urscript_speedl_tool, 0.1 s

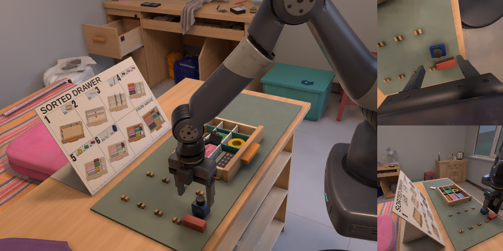R -27 652 697, 2 100 3, 85 0 -52, 76. Base. Camera 741, -4 53 85, 100 7 0

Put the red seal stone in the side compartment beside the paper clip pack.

speedl(in_tool([-0.075, 0.024, 0.057, 0.01, -0.06, 0.00]), a=5)
rq_move(78)
set_base([0.000, 0.000, 0.00])
